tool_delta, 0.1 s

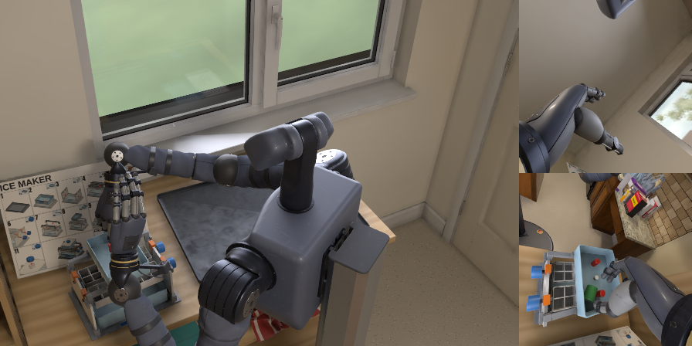R -356 1294 1288, -5 100 6, -6 6 -100, 46, tips 15 16 125, 24 77 126, 6 77 125, -9 41 66, -21 39 60. L -272 944 1067, -36 -47 81, -49 83 26, 96, tips 15 12 123, 21 -106 124, 4 -106 125, -13 -107 122, -28 -104 102. Base. Camera 1532, 2 64 77, 100 -3 0

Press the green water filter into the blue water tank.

R500496500500500491501t500500500i500500500m500500500r500500500l500500500 L500500500 B500500500
